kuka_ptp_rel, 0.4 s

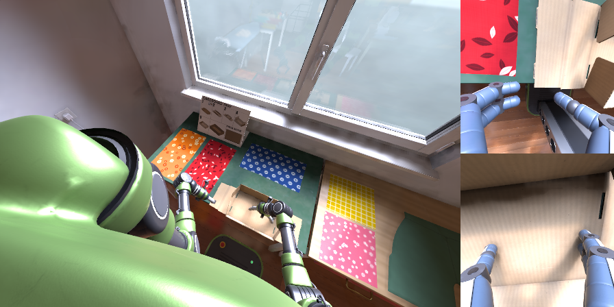R joints -21 -5 78 42 -63 94, 380 -37 17, 1 -1 -100, 0 -100 1, 126, tips 0 -74 146, 12 73 148, -12 73 147. L joints 43 -13 89 41 -109 46, 301 290 60, 10 -21 -97, -2 -98 21, 49, tips 0 33 134, 12 -33 135, -12 -32 135. Torso joints 775. Base. Camera 95 33 1010, 50 25 -83, 45 -89 0

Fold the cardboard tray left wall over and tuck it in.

R: PTP_REL {A1 -0.62, A2 -1.15, A3 0.72, A4 0.11, A5 0.72, A6 0.18}
R: SET_thumb({thumb_x 0.0, thumb_y -1.0, thumb_z 0.3})
R: SET_index({index_x 0.0, index_y 0.5, index_z -1.0})
R: SET_middle({middle_x 0.0, middle_y 0.9, middle_z -0.2})
L: PTP_REL {A1 3.92, A2 0.66, A3 -4.84, A4 -0.19, A5 -1.85, A6 -4.94}
L: GRIP(45.3)
L: SET_thumb({thumb_x 0.0, thumb_y 5.3, thumb_z -2.4})
L: SET_index({index_x 0.0, index_y -2.3, index_z -4.5})
L: SET_middle({middle_x 0.0, middle_y -3.1, middle_z -3.6})
